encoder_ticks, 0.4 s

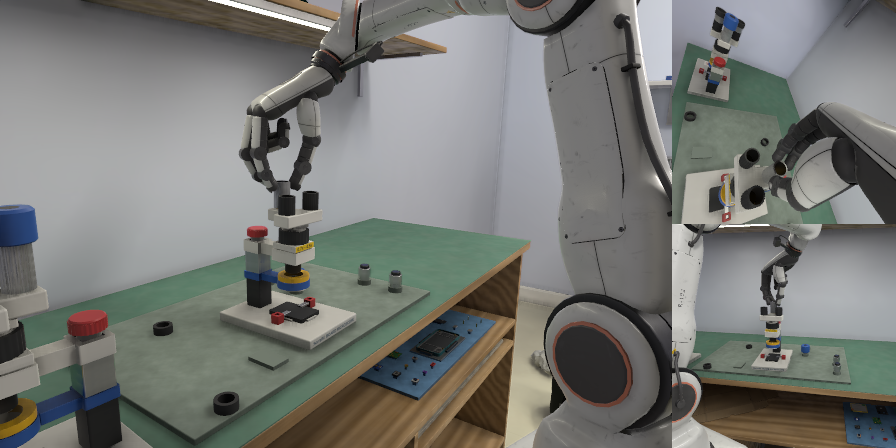R joints 7 10 82 8 98 -114, 594 76 265, 2 2 -100, 29 96 3, 19, tips 21 46 176, 33 87 178, 9 85 177, -14 58 84, -30 58 76. Torso joints 328. Base. Camera -117 462 359, 80 -56 -21, -57 -82 1
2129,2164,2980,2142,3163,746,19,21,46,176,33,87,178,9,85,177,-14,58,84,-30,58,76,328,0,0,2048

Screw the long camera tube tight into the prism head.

2095,2012,3159,2180,2822,1231,4,22,54,174,33,82,177,8,81,177,-15,59,80,-30,59,73,328,0,0,2048
